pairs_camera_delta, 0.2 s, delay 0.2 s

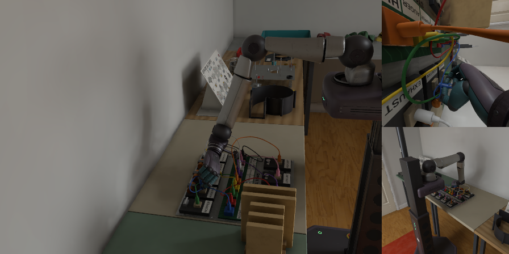R 35 225 1386, -63 77 10, 26 32 -91, 2, tips 17 33 107, 18 55 110, 6 45 63, -10 43 56, -22 42 51. Base. Camera 885, -6 -89 -46

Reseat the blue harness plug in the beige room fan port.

position x=+2 y=+3 z=+2 grip=-2 thumb thumb_x=+2 thumb_y=+13 thumb_z=-8 index index_x=+4 index_y=-17 index_z=-11 middle middle_x=+0 middle_y=+0 middle_z=+1 ring ring_x=+0 ring_y=+0 ring_z=+0 little little_x=+0 little_y=+0 little_z=+0 | base forward=+0 left=+0 turn_left=+0.0
